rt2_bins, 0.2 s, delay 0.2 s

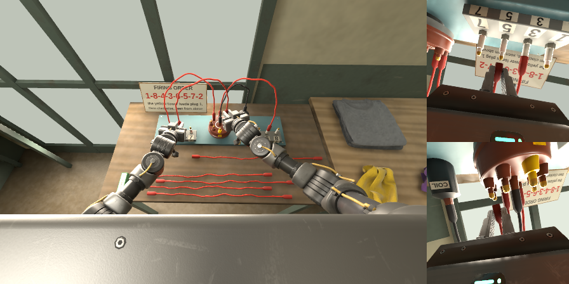R 663 -67 147, 84 33 -42, -37 93 -1, 16. L 616 161 118, 85 -13 -50, 15 99 0, 16. Base. Head 0 60. Camera 117 0 818, 50 0 -87, 0 -100 0

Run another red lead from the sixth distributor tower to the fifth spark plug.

0 128 128 124 128 128 128 255 127 129 124 128 128 130 255 128 128 128 128 128
